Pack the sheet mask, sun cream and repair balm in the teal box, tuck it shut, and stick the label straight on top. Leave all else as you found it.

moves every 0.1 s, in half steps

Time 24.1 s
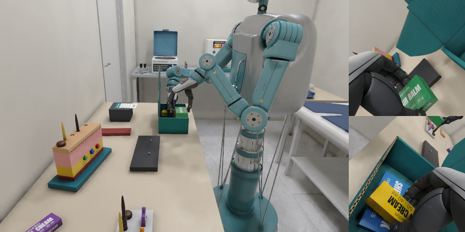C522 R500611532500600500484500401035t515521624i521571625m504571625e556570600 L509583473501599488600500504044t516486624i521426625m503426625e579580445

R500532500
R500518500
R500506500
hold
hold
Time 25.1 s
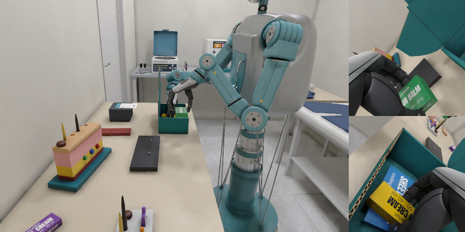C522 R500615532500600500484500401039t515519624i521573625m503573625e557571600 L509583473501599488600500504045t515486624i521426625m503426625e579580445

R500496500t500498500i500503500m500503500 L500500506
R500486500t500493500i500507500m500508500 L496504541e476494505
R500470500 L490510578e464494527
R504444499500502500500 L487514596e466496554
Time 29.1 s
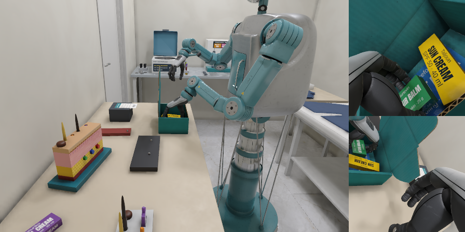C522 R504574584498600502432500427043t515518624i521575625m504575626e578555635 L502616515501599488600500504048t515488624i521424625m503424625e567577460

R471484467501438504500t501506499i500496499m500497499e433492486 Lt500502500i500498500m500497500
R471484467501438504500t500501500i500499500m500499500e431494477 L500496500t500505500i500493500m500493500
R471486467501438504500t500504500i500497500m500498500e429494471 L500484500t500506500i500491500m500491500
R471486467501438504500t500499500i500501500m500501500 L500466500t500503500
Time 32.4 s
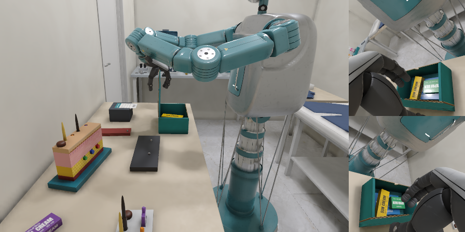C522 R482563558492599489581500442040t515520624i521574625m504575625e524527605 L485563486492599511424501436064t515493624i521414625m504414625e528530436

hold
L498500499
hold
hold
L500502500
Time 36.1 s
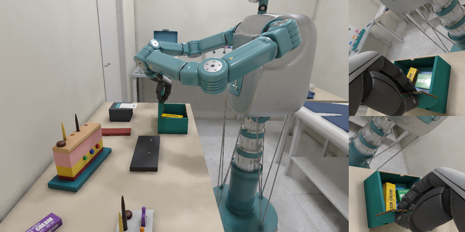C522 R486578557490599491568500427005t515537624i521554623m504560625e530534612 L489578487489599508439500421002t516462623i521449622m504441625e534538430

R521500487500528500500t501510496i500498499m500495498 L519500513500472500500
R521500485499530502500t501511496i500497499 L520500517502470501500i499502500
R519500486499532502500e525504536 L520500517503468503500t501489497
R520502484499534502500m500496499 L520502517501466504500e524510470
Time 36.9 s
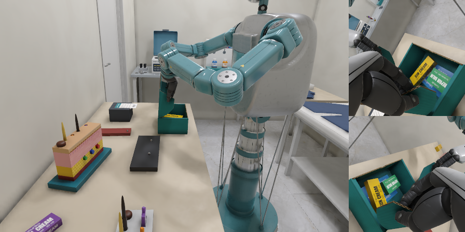C522 R494579550480598496526501403000t516540623i521553623m504557624e541537626 L496579495480598502483499401000t517461623i521448624m504445624e544544419

R515504481497538509500t499510497i499495498m501497499 L512504519505462509500
R513506481497538509500i499494498 L512506519505462509500
R511508482495538510500 L512506519505462511500
R509508483495536510500t499511496i500494498 L510508520505464511500
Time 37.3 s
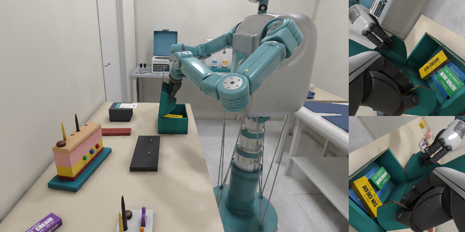C522 R496580547472596499498498400000t516539623i520552623m505555624e547539630 L499580499472596499511502401000t516461623i521448624m505446624e549548416

R510510485495536512500 L510508518505464511500
R512512486494532514500 L513512515505468515500
R517516489494526521500 L517516514504474520500
R523522493495516526500i500493497 L522520510502484527500
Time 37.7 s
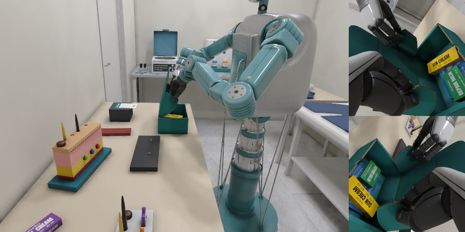C522 R499582544460592502477492403000t516539623i521552623m505555624e552544631 L501582501461592495531508405000t516461623i521448624m505446624e554555417

R526528496497508532500 L527526507500492534500
R528534502501500537500 L530532502497500538500
R529536506504494541500 L530536497493506540500
R527540507506490540500 L528538496491510540500
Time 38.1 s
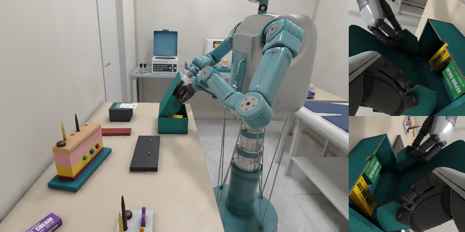C522 R505587544437578501481486403000t516539623i522552623m505555624e564550634 L506587502438578493528514405000t516461623i521448624m505446624e566562416

R525542507508488539500 L525540494489512539500
R521542508510488539500i499493497m499499500 L521540494486512538500t499488496i500507497m500501500
R517542509511488538500 L519540494486512538500
R515542508511490538500 L515540495488512537500
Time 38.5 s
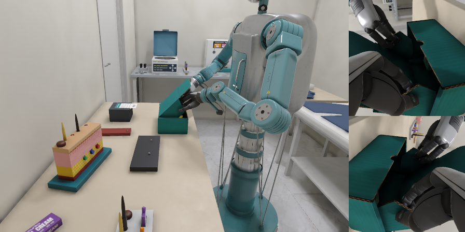C522 R508593546420560499492487401000t516539623i521552623m504555624e577556635 L510594501420560494517512402000t516461623i521448624m505446624e579566414

R514542506510490535500 L513538494489510534500
R510528505507494523500 L509524495492506523500
L504510499
R500504500502500501500
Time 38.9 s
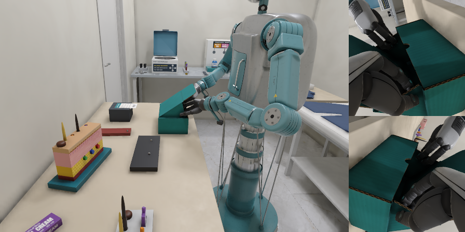C522 R510598546411545497498491400000t515539623i521552623m504555624e587560633 L512598500411545495510509401000t516461623i521448624m505446624e588568414

hold
hold
Rt500509497i499494497 L500498500t499490496i499506497
R501500502t500503499i500498499m500499500 Lt500496499i500502499m499500500
R502500501t500499500i500501500m500501500 L502498501t500501500i500499500m500499500
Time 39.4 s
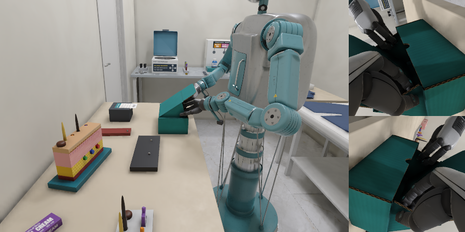C522 R510598546411546498498492400000t515539623i521552623m504555624e587560633 L512598500411546495510509401000t517461623i521447624m504446624e588568414

Rt500499500 Lt500501500
R504500499t501499500i500502500m500502500 L504498501t500502500i500498500m501498500
R506496500t501498500i500503500m500503500 L508496500t500501500i500497500m500497500
R526484505t501495500i500506501m500506500 L527488498t500504499i500494500m500494500
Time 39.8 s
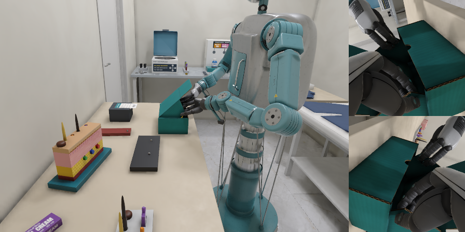C522 R511598547411546498498492400006t515536624i521555623m504558624e587560633 L513597500411546495510509401006t516465624i521445624m505443624e588568414

R544472516499502498500t501488500i500513502m500512501 L544478493499500498500t500512500i500488501m500488501
R540472542498504492500t500487501i500513502m500512501 L544478472500500492500t500519500i500483502m500485501
R516474568497506488500t500491501i500510501e512430553 L533482449501500483500t499519501i500480502m500481501e501450439
R488474587493510483500i500505500e495410560 L511488424501502477500t499518500i500480500m500483500
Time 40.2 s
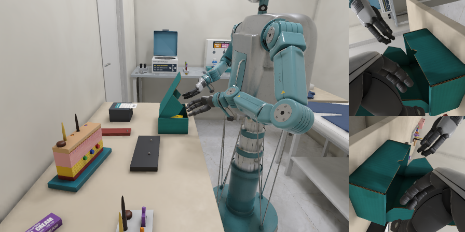C522 R518593555413550499495490401031t515524624i521568625m504570625e592550641 L521594495414551495511509401039t516482624i521427626m505427625e591563406

R468470597491514478500e484398557 L494492410502502472500t499514500i500484500m500484500
R462460589488516472500 L479494416502502470500t500509500
R462452574485518469500i500501500 L467494433502502470500
R462442555483522463500 L452492452501502468500
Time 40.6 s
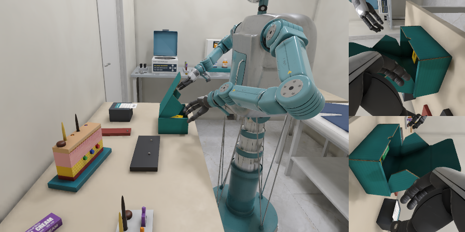C522 R511585573425566503482484403033t515522625i521571625m504571625e587528651 L518593478426568498510508401068t515495624i522412626m505412625e586543392

R465434537480524462500 L440490468503500468500
R470432519478524463500 L431488487502500470500
R476436503478522463500 L430490502501502475500
R480436489474522462500 L423490515501502475500
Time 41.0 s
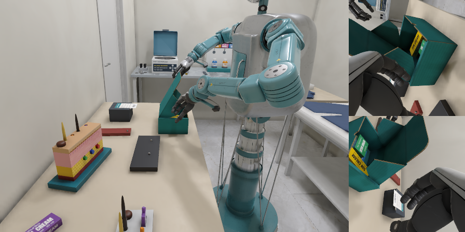C522 R505570578449586502459478412034t515522625i521571625m504571625e582515653 L503591474444583499511506401069t515496624i522411626m505411625e572535392

R485434477469524459500 L410488527502500470500
R488434468464526456500 L406486541501502468500
R492442461460526458500 L411486552501502468500
R497454455457526461500 L424488560501502468500
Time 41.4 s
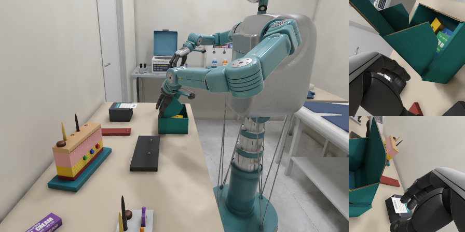C522 R504558570476596485436473428034t515522625i521571625m504571625e577521651 L485589483464593500511504401069t515496624i522411626m505411625e551533403

R502466449456526463500 L438490571501502468500
R505476446453526468500e479530485 L453492579501500468500
R506488444452526471500 L464494588499500469500
R506496442450526471500 L475496597500502471500
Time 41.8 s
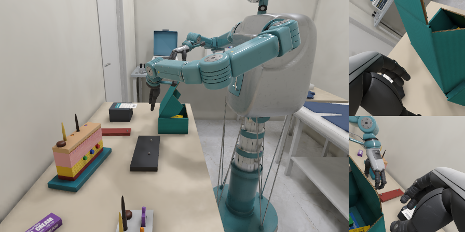C522 R505553559492591459419470449034t515522625i521571625m504571625e572528649 L477588498483599500510502401069t515496624i521411626m505411625e534533423

R502500443450526471500 L483498605500502471500
R500500444450526471500 L491500588499500475500
R500500444450526471500 L495500547
R502500443450528471500
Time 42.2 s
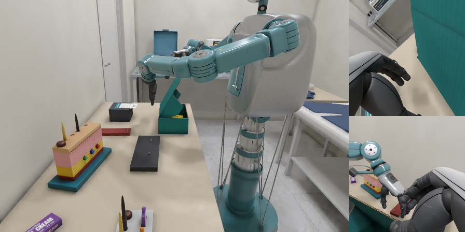C522 R506552545500568427405477479034t515522625i521571625m504571625e572541643 L475588515500600500510500400069t515496624i522411626m505411625e527533443

R502502443452528471500 L499500498500500500500
R501502454460522477500
R499502477478512488500
hold
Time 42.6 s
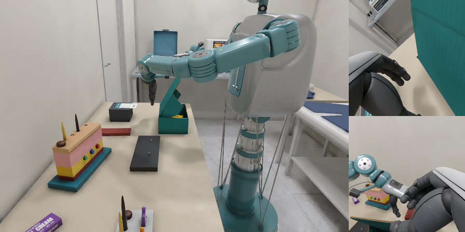C522 R506552537498550413401488496034t515522625i521571625m504571625e574557633 L475588515500600500509500400069t515496624i522411626m505411625e527533444

R500500500500500500500
hold
R502504493t500506500i500496500m500495500 L504512499
R507514475501500504500 L510534499e505512496
R509520462500500506500t500506500i500496500m500495500 L514552498e509520495
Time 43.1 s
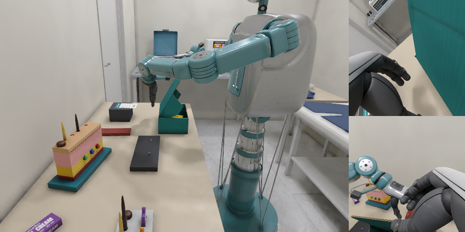C522 R507553534497550413401487496026t515526625i521568625m504567625e574559631 L476591515500600500509500400069t515496624i522411626m505411625e527534443

R506522457t500501499i500500501m501500500 L515556495e512526497
R501524460501500502500t500505499i500497500m500499500 L516554497e512526498
R499522461t500501500i500498500m500499500 L512546498
R499518469t500502500i500497499 L510540499
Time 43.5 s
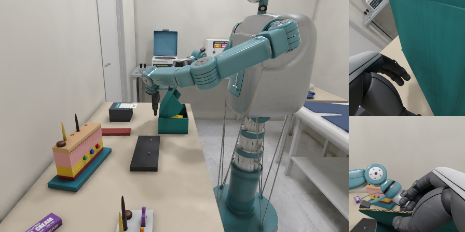C522 R507558526496549413401485496020t515531624i521566626m504565625e574567622 L479602514500600500510500400069t515496624i522411626m505411625e529539443

R499510484t501507498i500494498m500497499 L508532500
Rt500499500i500499500m500499500 L506522500
L504510501
Li500499500
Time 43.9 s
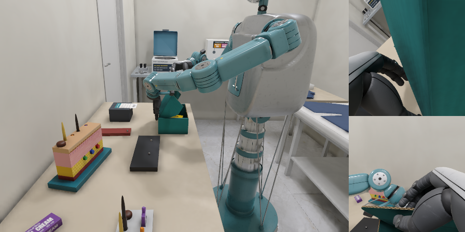C522 R507559524496549413401484496017t515531624i521563625m504564625e574568620 L480607514500600500510500400069t515496624i521411626m505411625e531542444

hold
L500500500
Rt500504500i500495500m500495500
Li500500499
Rt500504500i500495500m500495500
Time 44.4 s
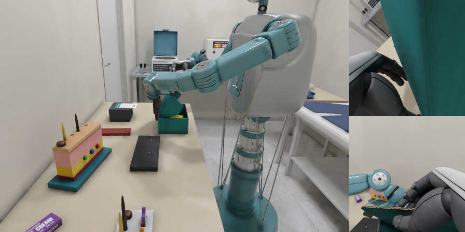C522 R507559524496549413401485496013t515532624i521560625m504560625e574568620 L480607514500600500510500400069t515496624i521411625m505411625e531542444

Rt500504500i500495500m500495500
Rt500504500i500495500m500498500 Li500499500
Rt500504500i500495500m500501500
Rt500504500i500494500
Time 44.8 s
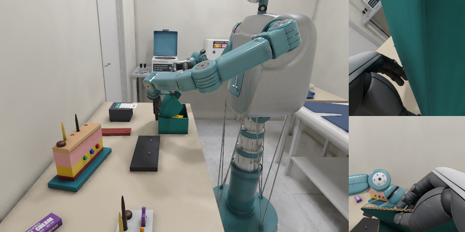C522 R507559524496549413401484496006t515536624i521555626m504558626e574568620 L480607514500600500510500400070t515496624i521411625m505411625e531542444

Rt500504499i500497499m500497499
Rt502515494i499491495m501492497
Rt503525488i498484491m501489496
R504504501501502510500t504528485i498482490m501489495
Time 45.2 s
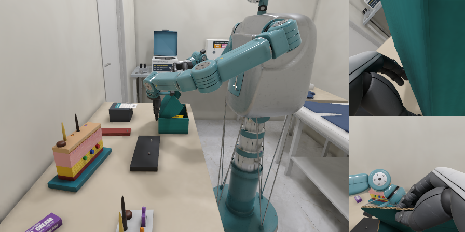C522 R507559524496549413401484496000t515539624i521552625m504557625e574568620 L480607514500600500510500400070t515496624i521410625m505411625e531542444

R517512501503502530500t504528486i497483491m500489495
R527522500505502546500i495484492
R532528501505504553500
R530532502505504553500i499482491
